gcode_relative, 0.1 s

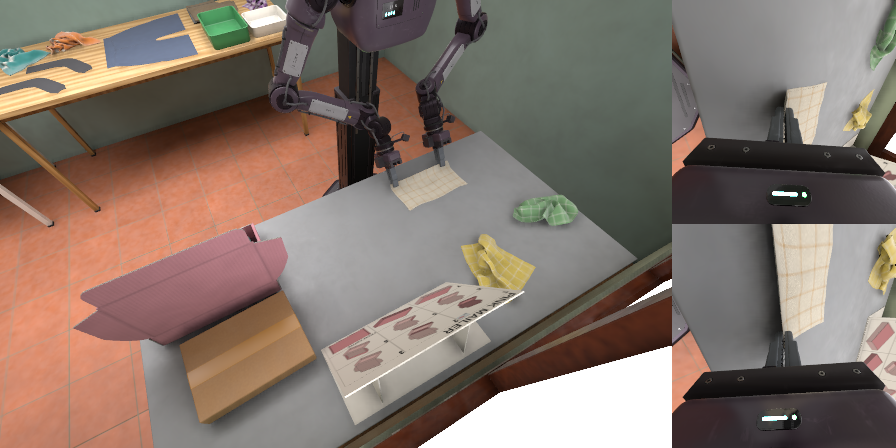R 324 -83 21, 62 1 -79, 79 1 62, 2. L 323 130 21, 62 0 -79, 79 0 62, 2. Base. Camera 924 -589 885, -52 22 -83, 45 89 -4

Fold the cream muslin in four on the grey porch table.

T1 G91 G1 X-0.4 Y0.4 Z0.9 A0.0 B0.0 C0.0 S14.3
T2 G91 G1 X-0.2 Y0.0 Z0.8 A0.0 B0.0 C0.0 S13.9
